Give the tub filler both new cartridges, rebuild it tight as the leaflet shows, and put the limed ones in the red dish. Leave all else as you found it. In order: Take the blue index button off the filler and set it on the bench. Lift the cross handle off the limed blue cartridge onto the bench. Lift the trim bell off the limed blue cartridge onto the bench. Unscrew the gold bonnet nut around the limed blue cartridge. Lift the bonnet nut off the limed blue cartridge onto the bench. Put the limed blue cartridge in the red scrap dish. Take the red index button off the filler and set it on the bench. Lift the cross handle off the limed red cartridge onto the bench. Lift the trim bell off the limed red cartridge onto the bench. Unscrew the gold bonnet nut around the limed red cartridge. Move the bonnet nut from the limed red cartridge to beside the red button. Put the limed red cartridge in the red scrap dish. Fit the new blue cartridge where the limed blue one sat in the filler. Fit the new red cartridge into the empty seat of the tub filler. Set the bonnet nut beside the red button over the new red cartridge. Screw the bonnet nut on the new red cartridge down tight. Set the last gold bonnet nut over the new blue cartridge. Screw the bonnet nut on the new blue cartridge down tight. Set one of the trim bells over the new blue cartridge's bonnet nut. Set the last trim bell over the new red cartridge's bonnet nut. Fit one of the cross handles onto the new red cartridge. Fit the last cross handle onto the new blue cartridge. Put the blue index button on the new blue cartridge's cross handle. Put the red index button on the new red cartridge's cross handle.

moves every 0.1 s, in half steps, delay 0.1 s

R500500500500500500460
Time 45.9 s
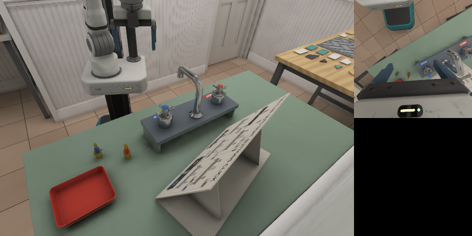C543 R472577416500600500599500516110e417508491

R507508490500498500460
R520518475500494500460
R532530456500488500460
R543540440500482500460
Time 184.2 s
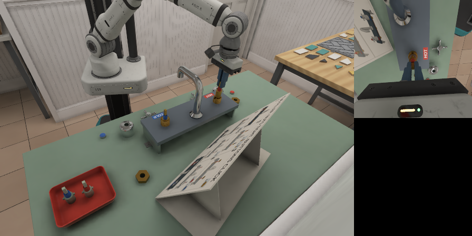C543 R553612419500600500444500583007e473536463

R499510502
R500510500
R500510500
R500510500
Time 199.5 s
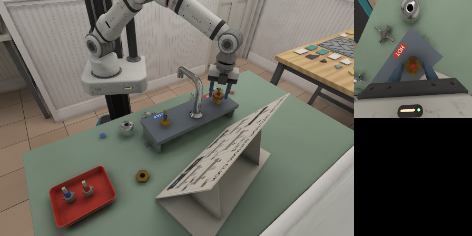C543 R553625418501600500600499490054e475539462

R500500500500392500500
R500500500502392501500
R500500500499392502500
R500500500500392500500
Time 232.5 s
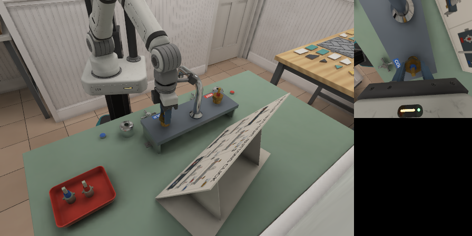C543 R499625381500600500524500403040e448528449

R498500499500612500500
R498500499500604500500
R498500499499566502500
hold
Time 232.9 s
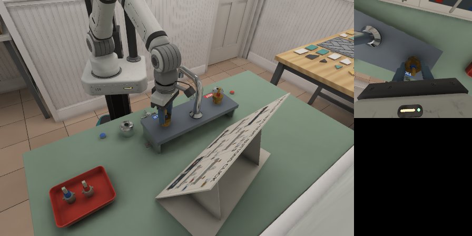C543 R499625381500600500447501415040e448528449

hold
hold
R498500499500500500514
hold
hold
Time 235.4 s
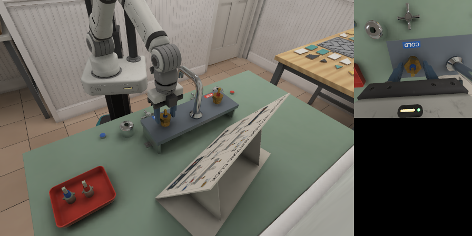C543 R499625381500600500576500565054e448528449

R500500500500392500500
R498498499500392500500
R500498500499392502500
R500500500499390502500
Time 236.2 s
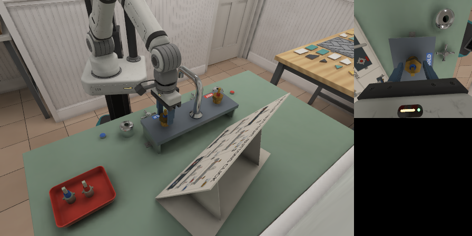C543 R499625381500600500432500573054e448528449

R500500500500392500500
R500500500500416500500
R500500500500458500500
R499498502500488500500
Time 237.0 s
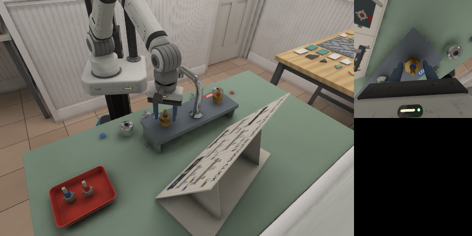C543 R499625381500600500401500513053e448528449

R500500500500500500460
R500500500500500500460
hold
R500500500500524500500
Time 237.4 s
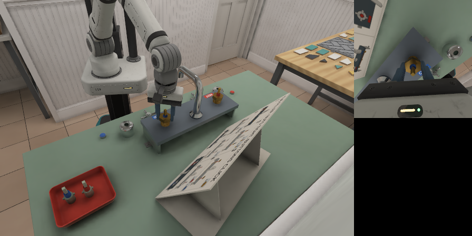C543 R499625381500600500401500514040e448528449

R500500500500566500500
R500500500500598500500
R500500500500608500500
R500500500500608500500
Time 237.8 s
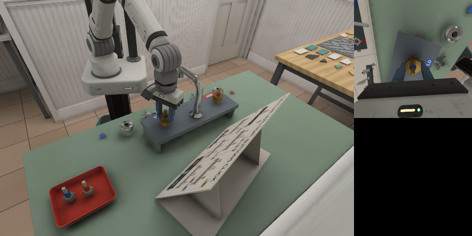C543 R499625381500600500415500553040e448528449

R500500500500608500500
R500500500500608500500
R500500500498610499500
R500500500498610499500
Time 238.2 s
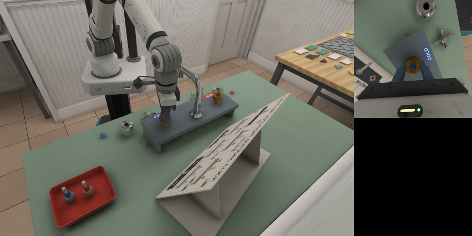C543 R499625381500600500489500599040e448528449

R500500500498608499500
R500500500498608499500
R500500500498610499500
R500500500498610499500
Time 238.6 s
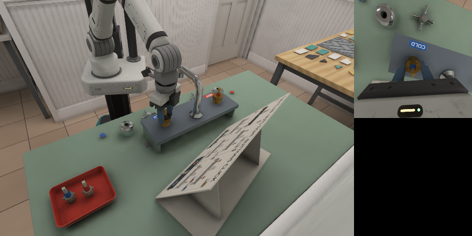C543 R499626381500600500556500583040e448528449

R500500500498608499500
R500500500498608499500
R500500500498608499500
R500500500500610500500
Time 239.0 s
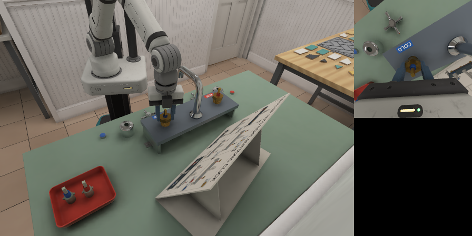C543 R499626381500600500600500507040e448528449

R500500500500610500500
R500500500498608499500
R500500500500608500500
R500500500500610500500
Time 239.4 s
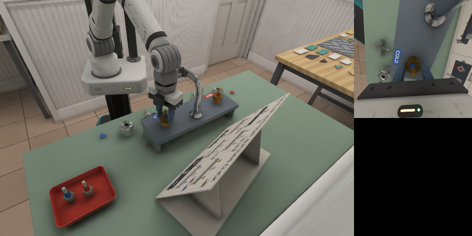C543 R499626381500600500574500433040e448528449

R500500500498610501500
R500500500500608500500
R500500500500608500500
R500500500500610500500
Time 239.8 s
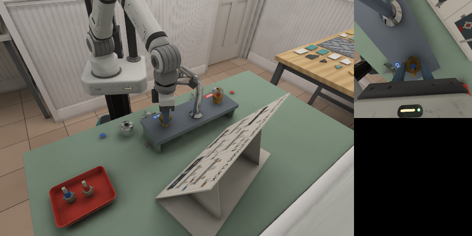C543 R499626381500600500503500400040e448528449

R500500500500610500500
R500500500500584500500
R500500500500542500500
hold
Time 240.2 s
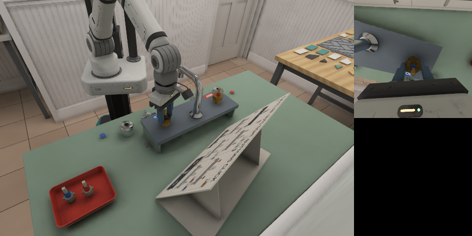C543 R499626381500600500443501418040e448528449

hold
R500500500500500500514
hold
hold
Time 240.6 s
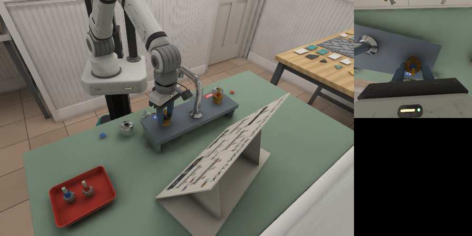C543 R499626381500600500439500421046e448528449

hold
R500500500500492500500
R500500500500454500500
R500498500500414500500
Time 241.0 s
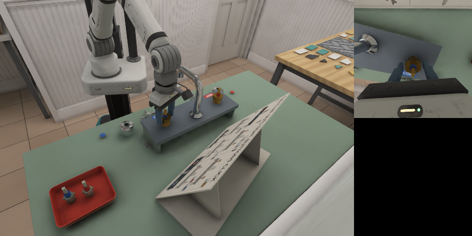C543 R499626381500600500444500417054e448528449

R500498500500396500500
R500500500500392500500
R500500500500392500500
R499500502500392500500
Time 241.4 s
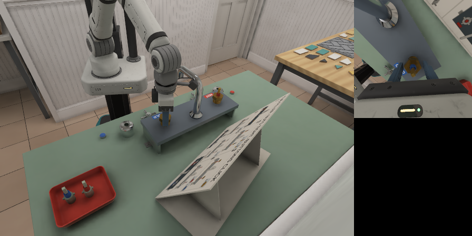C543 R499626381500600500516500401054e448528449

R499500502500392500500
R500500500500390500500
R500500500500390500500
R498498499500392500500
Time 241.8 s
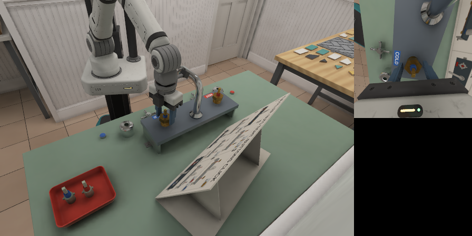C543 R499626381500600500583500444054e448528449

R498498499499392502500
R500500500499392502500
R502500501500392500500
R500500500502392501500
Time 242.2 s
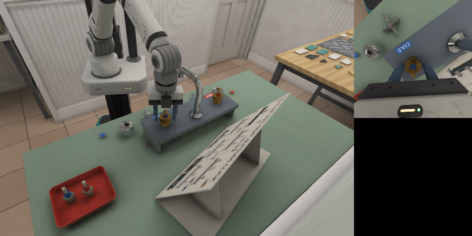C543 R499626381500600500598500520054e448528449

R498500499502390501500
R500500500500390500500
R500498500500392500500
R499498502500392500500
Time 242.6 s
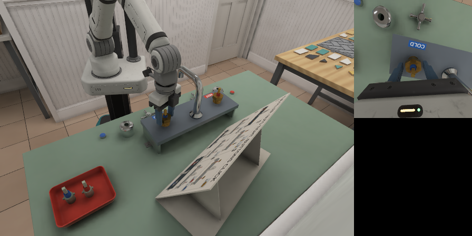C543 R499626381500600500553500585054e448528449

R500500500500392500500
R500500500500392500500
R500500500500390500500
R500500500500390500500
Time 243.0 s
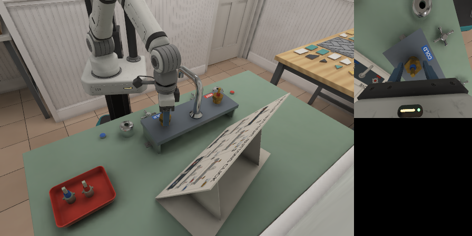C543 R499626381500600500476500597054e448528449

R500500500500392500500
R499500502500392500500
R499500502500392500500
R500498500500398500500
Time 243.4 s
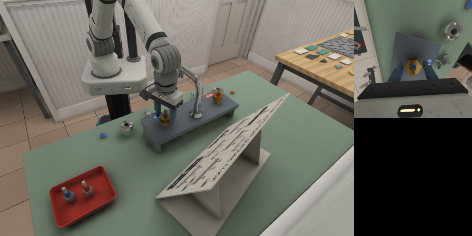C543 R499626381500600501413500550054e448528448

R500498500500436500500
R500500500500476500500
hold
R500500500498500499460
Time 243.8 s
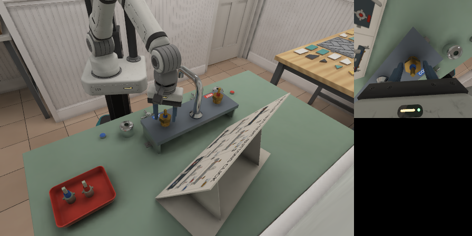C543 R499626381500600500401500513054e448528449

R500500500498502499460
R500498500500502500460
R500498500500500500460
R500500500500500500460
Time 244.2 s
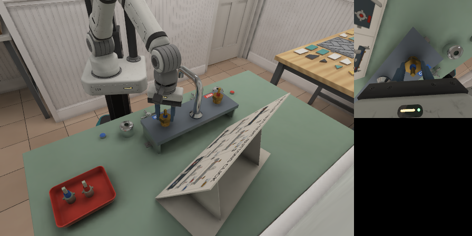C543 R499626381500600500401500514040e448528449

hold
R500500500500508500500
R500500500500544500500
R500500500500584500500
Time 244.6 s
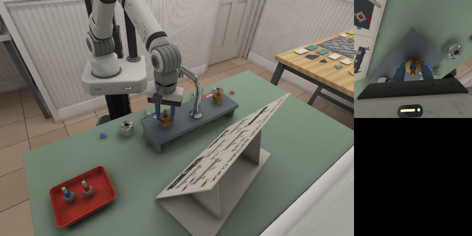C543 R499626381500600500402500519040e448528449

R500500500500604500500
R500500500500608500500
R500500500500610500500
R500500500500610500500
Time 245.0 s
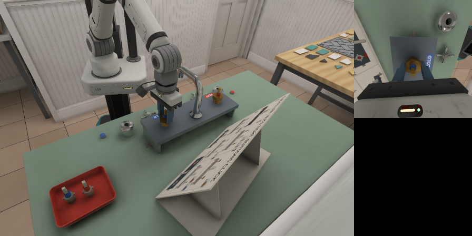C543 R499626381500600500442500582040e448528449

R500500500500608500500
R500500500498608499500
R500500500498610499500
R500500500498610499500
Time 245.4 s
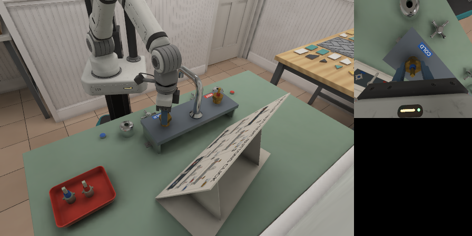C543 R499626381500600500519500598040e448528449

R500500500498608499500
R500500500498608499500
R500500500498610499500
R500500500498610499500
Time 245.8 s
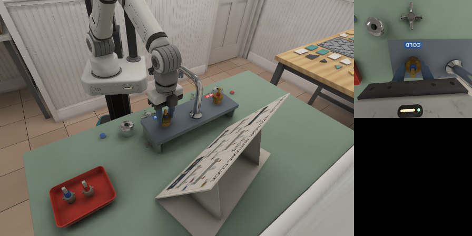C543 R499626381500600501584500554040e448528448

R500500500498608499500
R500500500498608499500
R500500500498610499500
R500500500498610499500
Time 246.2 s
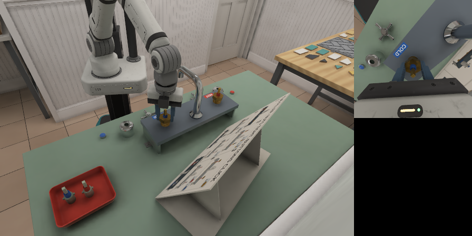C543 R499626381500600501597500477040e448528448

R500500500498608501500
R500500500498608501500
R500500500500608500500
R500500500500610500500
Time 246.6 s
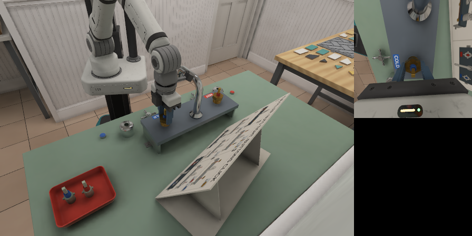C543 R499626381500600500551500414040e448528448

R500500500500610500500
R500500500500608500500
R500500500500608500500
R500500500500602500500
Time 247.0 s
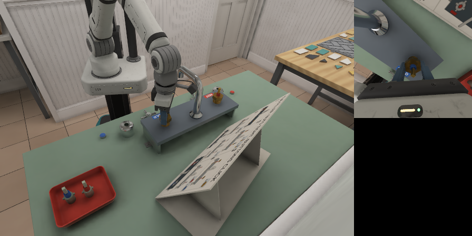C543 R499626381500600500474501404040e448528448

R500500500500566500500
hold
hold
hold
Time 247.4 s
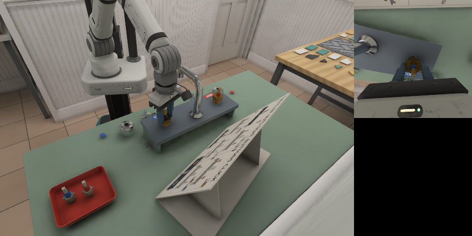C543 R499626381500600500439501421040e448528448

R500500500499500502514
hold
hold
hold
R500498500500478500500
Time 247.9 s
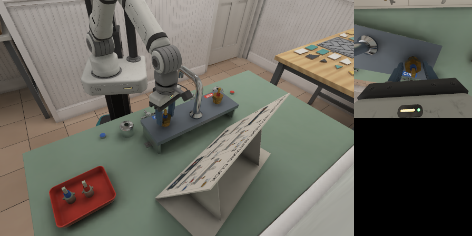C543 R499626381500600500439500421054e448528448

R500498500500436500500
R498500499500408500500
R498500499500398500500
R500500500500398500500
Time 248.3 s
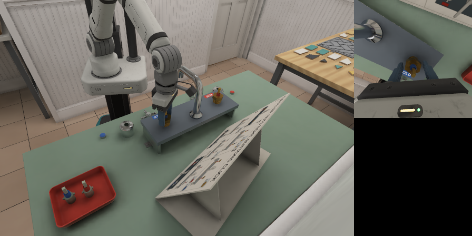C543 R499626381500600500474500403054e448528448

R499500502500398500500
R499500502500396500500
R500498500502396501500
R501498498502398501500
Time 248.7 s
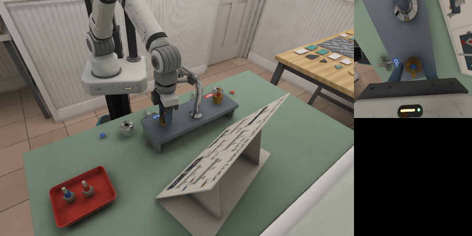C543 R499626382500600500548500412054e448528449

R500500500500398500500
R499500502500398500500
R499500502500398500500
R500500500500396500500
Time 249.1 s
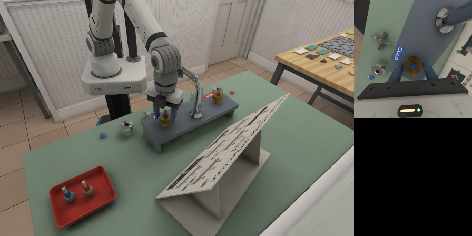C543 R499626382500600500595500469054e448528449

R500500500500396500500
R500498500500398500500
R500500500499398502500
R500500500499398502500
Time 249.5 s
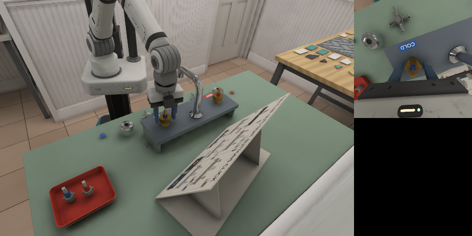C543 R499626382500600500590500544054e448528449

R500500500500398500500
R500498500502398501500
R500498500500396500500
R500500500500396500500
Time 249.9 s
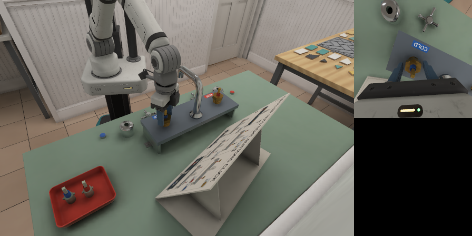C543 R499626381500600500535500594054e448528449

R500500500500398500500
R500500500499420502500
R500500500499460502500
R499500502500490500500
